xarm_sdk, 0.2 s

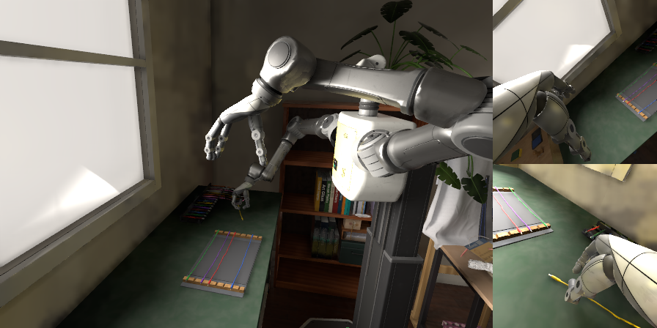R 506 -385 45, -10 30 -95, 95 32 0, 4, tips 17 36 122, 19 66 123, 7 47 80, -11 43 71. L 482 380 548, 0 0 -100, -94 34 0, 104, tips 9 10 133, 25 -112 135, 6 -113 135, -11 -113 131. Base. Camera 451 1007 718, 2 -96 -29, -100 -3 2
right.set_servo_cartesian([505.5, -385.4, 45.1, -180.0, -18.7, 108.9])
right.set_gripper_position(31)
right.move_thumb(17.3, 36.3, 122.3)
right.move_index(18.5, 65.5, 123.4)
right.move_middle(6.9, 47.1, 79.9)
right.move_ring(-10.8, 43.3, 71.3)
left.set_servo_cartesian([482.2, 379.8, 548.1, 179.9, 0.3, -109.9])
left.set_gripper_position(850)
left.move_thumb(8.8, 10.0, 133.1)
left.move_index(24.9, -112.4, 134.9)
left.move_middle(6.5, -112.6, 135.3)
left.move_ring(-11.3, -113.3, 131.3)
base.move(0.0, 0.0, 0.0)

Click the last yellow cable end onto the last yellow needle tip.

right.set_servo_cartesian([504.3, -377.9, 38.3, -179.9, -18.7, 107.9])
right.set_gripper_position(32)
right.move_thumb(17.3, 36.2, 122.3)
right.move_index(18.4, 64.3, 123.3)
right.move_middle(6.9, 47.2, 80.2)
right.move_ring(-10.8, 43.1, 70.8)
left.set_servo_cartesian([482.3, 379.7, 548.1, 179.9, 0.3, -109.9])
